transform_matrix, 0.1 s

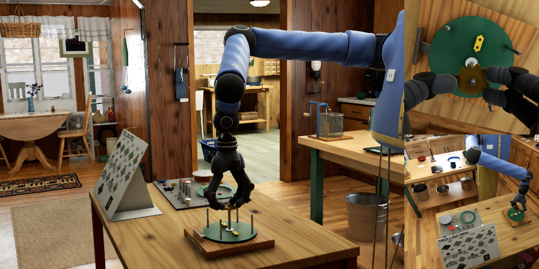R 761 108 952, -2 0 -100, -88 -47 1, 32, tips 0 -29 159, 15 25 160, -15 26 160. Base. Camera 1013 1394 1396, -13 -98 -17, -99 14 -3
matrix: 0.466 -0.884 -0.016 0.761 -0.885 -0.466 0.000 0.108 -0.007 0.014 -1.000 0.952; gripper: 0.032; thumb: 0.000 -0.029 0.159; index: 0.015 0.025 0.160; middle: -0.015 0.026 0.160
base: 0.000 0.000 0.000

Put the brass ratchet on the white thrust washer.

matrix: 0.467 -0.884 -0.016 0.760 -0.884 -0.467 0.000 0.108 -0.007 0.014 -1.000 0.927; gripper: 0.018; thumb: 0.000 -0.024 0.156; index: 0.015 0.021 0.159; middle: -0.015 0.022 0.159
